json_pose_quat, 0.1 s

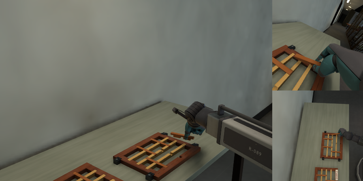R 657 -248 69, 35 1 -94, 16 -99 5, 0, tips 15 37 122, 16 61 122, 7 32 71, -8 28 65, -17 31 56. Base. Camera -45 826 687, 66 -69 -30, -72 -69 0
{"arm": {"position": [0.657, -0.248, 0.069], "rotation": [0.012, 0.981, 0.084, 0.176], "gripper": 0.000, "thumb": [0.015, 0.037, 0.122], "index": [0.016, 0.061, 0.122], "middle": [0.007, 0.032, 0.071], "ring": [-0.008, 0.028, 0.065], "little": [-0.017, 0.031, 0.056]}, "base": [0.000, 0.000, 0.000]}

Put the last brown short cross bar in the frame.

{"arm": {"position": [0.655, -0.195, 0.063], "rotation": [0.015, 0.983, 0.045, 0.178], "thumb": [0.016, 0.050, 0.117], "index": [0.018, 0.050, 0.119], "middle": [0.007, 0.032, 0.070], "ring": [-0.008, 0.028, 0.064], "little": [-0.016, 0.031, 0.057]}}
